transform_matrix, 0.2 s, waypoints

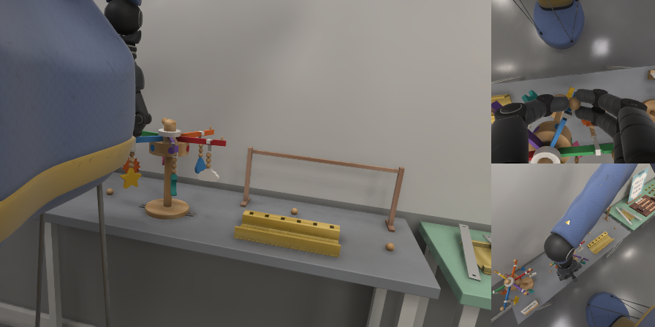R 534 74 222, -3 2 -100, 17 99 2, 8, tips 0 -18 158, 15 12 160, -15 14 160. Base. Camera -210 -390 404, 94 20 -26, 23 -97 9
matrix: -0.985 0.171 -0.033 0.534 0.171 0.985 0.022 0.074 0.037 0.016 -0.999 0.222; gripper: 0.008; thumb: 0.000 -0.018 0.158; index: 0.015 0.012 0.160; middle: -0.015 0.014 0.160
base: 0.000 0.000 0.000

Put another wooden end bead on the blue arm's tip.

gripper: 0.005; thumb: 0.000 -0.016 0.157; index: 0.015 0.012 0.159; middle: -0.015 0.012 0.159
